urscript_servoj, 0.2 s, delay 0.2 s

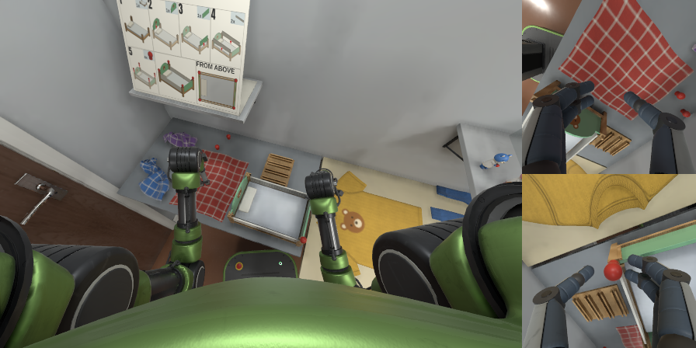R joints -7 -20 133 -30 -79 -139, 390 -245 117, 7 -5 -100, -79 60 -8, 45, tips 0 -30 145, 12 34 146, -12 30 146. L joints -5 -3 130 -11 -88 -166, 463 208 171, 0 0 -100, 98 21 0, 42, tips 0 30 145, 12 -29 147, -12 -29 147. Torso joints 617. Base. Camera 96 -4 844, 47 -3 -88, -6 -100 0
servoj([-0.1200, -0.3422, 2.3208, -0.5188, -1.3828, -2.4297]) # right
rq_move(164) # right
set_thumb([0.000, -0.030, 0.145]) # right
set_index([0.012, 0.034, 0.146]) # right
set_middle([-0.012, 0.030, 0.146]) # right
servoj([-0.0894, -0.0561, 2.2610, -0.1938, -1.5327, -2.8962]) # left
rq_move(170) # left
set_thumb([0.000, 0.030, 0.145]) # left
set_index([0.012, -0.029, 0.147]) # left
set_middle([-0.012, -0.029, 0.147]) # left
set_torso([0.617])
set_base([0.000, 0.000, 0.0000])

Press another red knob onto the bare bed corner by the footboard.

servoj([-0.1203, -0.3411, 2.3331, -0.5195, -1.3915, -2.4352]) # right
rq_move(163) # right
set_index([0.012, 0.034, 0.148]) # right
